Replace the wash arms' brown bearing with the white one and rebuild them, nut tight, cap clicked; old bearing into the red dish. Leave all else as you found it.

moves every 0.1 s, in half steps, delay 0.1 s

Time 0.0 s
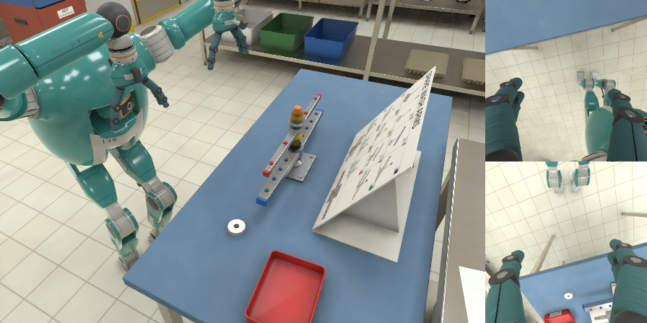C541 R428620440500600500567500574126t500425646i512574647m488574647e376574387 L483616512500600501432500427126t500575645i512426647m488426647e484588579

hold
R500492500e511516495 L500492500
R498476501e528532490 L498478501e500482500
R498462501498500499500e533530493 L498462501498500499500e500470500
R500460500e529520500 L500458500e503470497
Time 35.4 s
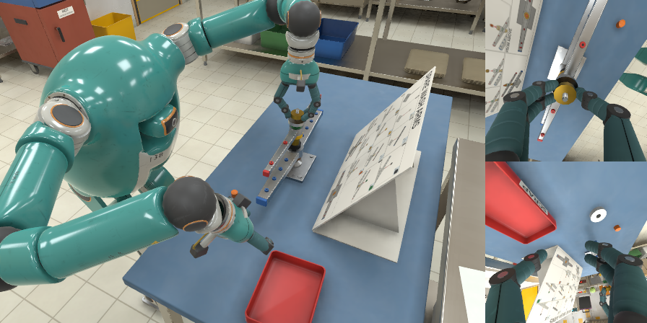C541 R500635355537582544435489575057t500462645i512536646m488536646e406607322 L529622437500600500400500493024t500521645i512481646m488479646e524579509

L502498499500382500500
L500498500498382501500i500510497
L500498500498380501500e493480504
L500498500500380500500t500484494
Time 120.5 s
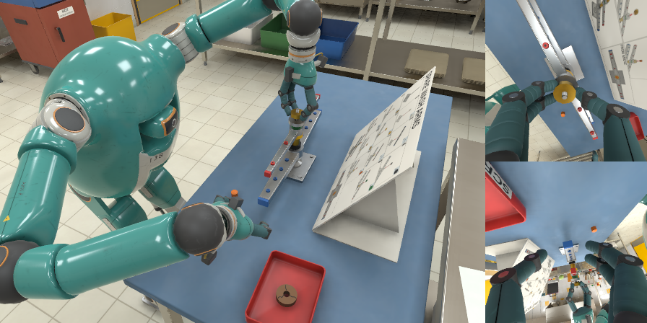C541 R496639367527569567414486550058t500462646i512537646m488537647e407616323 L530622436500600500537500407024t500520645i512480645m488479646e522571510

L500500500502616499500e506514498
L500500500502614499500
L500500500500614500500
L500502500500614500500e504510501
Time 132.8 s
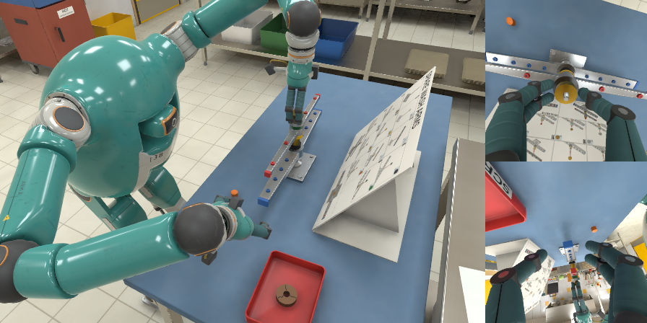C541 R496639367527569567414486550058t500462646i512537646m488537647e407616323 L529622437500600501517499599036t500527645i512474646m488474646e516560510

hold
hold
L500500500500504500500t500497500i500504500m500503500
L500500500500508500500t500496500i500505500m500504500
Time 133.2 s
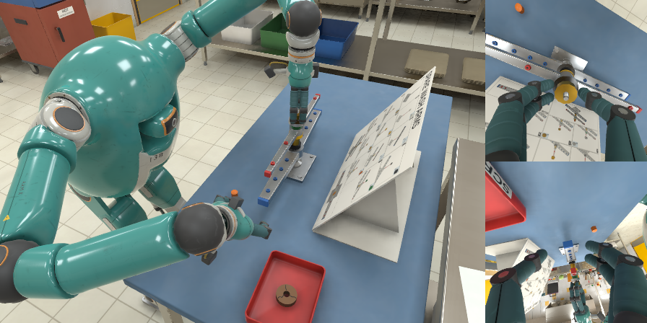C541 R496639367527569567414486550058t500462646i512537646m488537647e407616323 L529622437500600500513499599035t500527645i512474646m488474646e516560510

L500500500500510500500m500504500
L500500500500520500500t500496500i500504500m500504500
L500500500500558500500t500500501i500501500m500499500
L502500499500596500500t500489497i500508498m500507498
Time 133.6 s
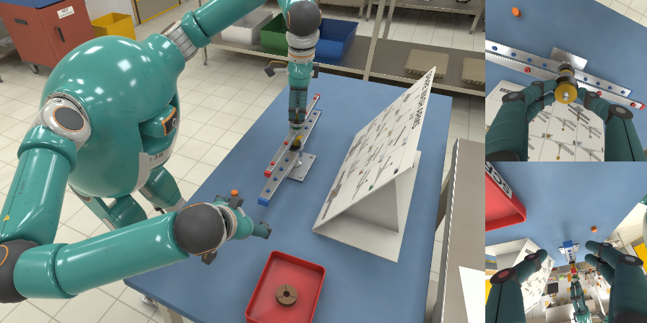C541 R496639367527569567414486550058t500462646i512537646m488537647e407616323 L529622437500600500535500594028t500524646i512478647m488478646e517561510

L502500499502614499500t500478491i500517494m500515495
L502500499502618499500t500473487i500520492m500520493e509516501
L501500497502620499500t500478490i500517493m500517494
L501500497502618499500t500479491i500517494m500517494
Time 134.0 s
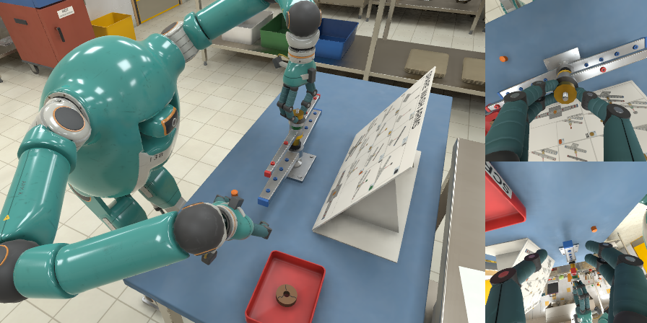C541 R496639367527569567414486550058t500462646i512537646m488537647e407616323 L530623437500600500589500545023t500520645i512481646m488480646e519565510

L501498497502618499500t500480492i500516495m500516495
L501498497501620502500t500481493e506512498
L501500497500620500500t500482493i500515495m500515495
L499500498502618499500t500483493
